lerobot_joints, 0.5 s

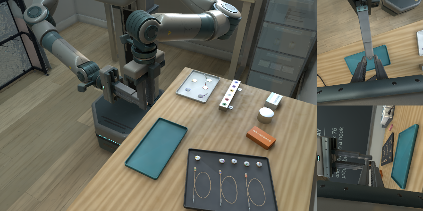R joints 65 -15 -100 59 64 15 96, 577 467 146, 17 99 0, 0 0 -100, 7. L joints 60 62 -48 96 77 -105 -73, 582 491 154, 0 0 -100, -99 17 0, 24. Torso joints 710. Camera 1120 831 721, -65 -36 -67, -48 88 0
{"right_j1.pos": 64.9, "right_j2.pos": -14.7, "right_j3.pos": -100.3, "right_j4.pos": 59.1, "right_j5.pos": 64.3, "right_j6.pos": 15.1, "right_j7.pos": 95.8, "right_grip.pos": 5, "left_j1.pos": 59.8, "left_j2.pos": 62.3, "left_j3.pos": -48.2, "left_j4.pos": 95.9, "left_j5.pos": 77.5, "left_j6.pos": -105.3, "left_j7.pos": -72.8, "left_grip.pos": 18, "t1.pos": 710.0}

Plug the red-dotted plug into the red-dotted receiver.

{"right_j1.pos": 64.9, "right_j2.pos": -14.7, "right_j3.pos": -100.3, "right_j4.pos": 59.1, "right_j5.pos": 64.3, "right_j6.pos": 15.1, "right_j7.pos": 95.8, "right_grip.pos": 0, "left_j1.pos": 59.0, "left_j2.pos": 65.1, "left_j3.pos": -46.2, "left_j4.pos": 86.2, "left_j5.pos": 77.6, "left_j6.pos": -103.1, "left_j7.pos": -70.2, "left_grip.pos": 15, "t1.pos": 710.0}
